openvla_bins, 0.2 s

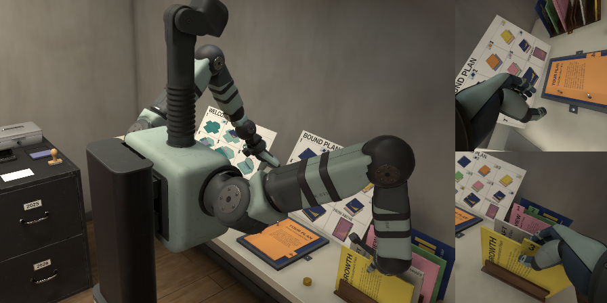R 377 296 1114, -24 60 76, 81 -31 50, 18, tips 13 24 104, 18 55 106, 3 54 105, -10 55 102. L 140 106 1488, -10 95 30, -99 -8 -5, 35, tips 13 -16 104, 18 -63 105, 3 -64 105, -10 -64 102. Base. Camera 843, 3 -92 -39

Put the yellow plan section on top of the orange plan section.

128 135 131 128 128 128 58 128 128 128 128 128 128 128 128 128 128 128 128 128 128 128 128 128 128 112 128 128 128 128 128 128 128 128 128 128 128 128 128 128 128
